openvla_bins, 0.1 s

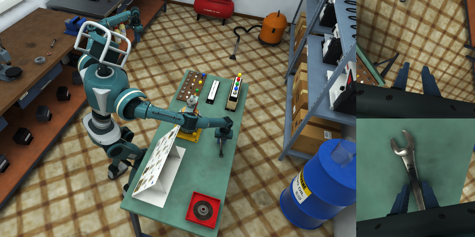R 289 160 1694, -4 65 76, 99 11 -3, 28. L -305 -594 1884, -5 65 75, -60 -62 50, 27. Base. Camera 2150, 4 -65 -76

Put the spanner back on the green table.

124 117 120 128 128 128 65 128 128 128 128 128 128 63 128 128 128
